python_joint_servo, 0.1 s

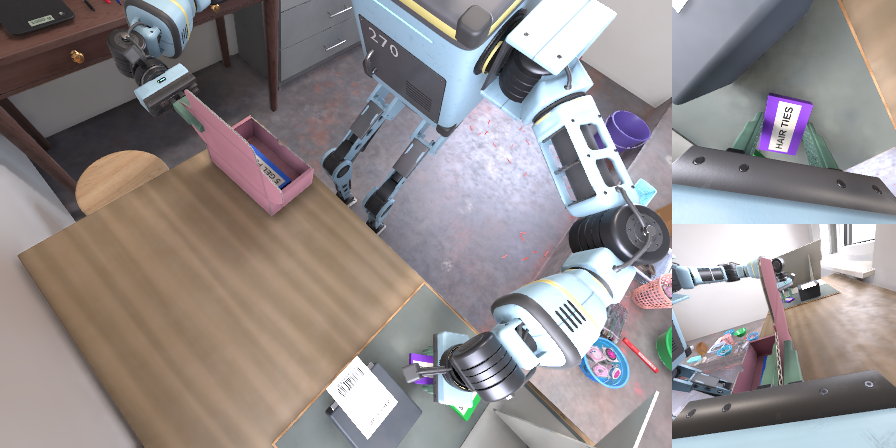R joints 86 46 -62 80 -33 67 -83, 551 -153 911, -8 98 -18, 99 7 -9, 3. L joints 95 66 -73 78 81 -82 -40, 521 515 783, -1 1 -100, -79 -62 1, 53. Torso joints 369. Base. Camera 741 332 1448, -40 -23 -89, -71 69 15
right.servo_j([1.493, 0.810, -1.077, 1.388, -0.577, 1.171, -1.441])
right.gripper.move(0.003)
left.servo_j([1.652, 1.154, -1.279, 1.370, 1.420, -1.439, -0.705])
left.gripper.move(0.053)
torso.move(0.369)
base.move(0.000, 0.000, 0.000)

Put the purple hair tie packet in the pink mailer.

right.servo_j([1.492, 0.811, -1.077, 1.389, -0.576, 1.172, -1.442])
right.gripper.move(0.000)
left.servo_j([1.691, 1.171, -1.255, 1.400, 1.426, -1.503, -0.695])
left.gripper.move(0.047)
